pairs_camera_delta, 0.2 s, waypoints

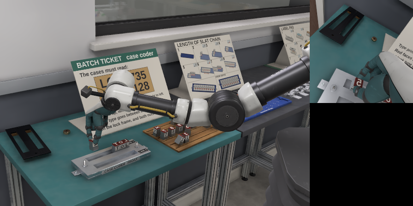R -198 116 1125, -12 98 16, -61 -20 77, 6, tips 15 31 124, 18 59 126, 7 45 63, -10 42 56, -22 42 50. Base. Camera 637, 5 -92 -38

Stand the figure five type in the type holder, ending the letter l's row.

position x=-11 y=+28 z=+9 rotation rx=-0.3 ry=-2.3 rz=-1.1 grip=-6 thumb thumb_x=+4 thumb_y=+20 thumb_z=-7 index index_x=+1 index_y=-20 index_z=-8 middle middle_x=+0 middle_y=+1 middle_z=-1 ring ring_x=-1 ring_y=+1 ring_z=-1 little little_x=+0 little_y=+0 little_z=+0 | base forward=+0 left=-1 turn_left=+0.0
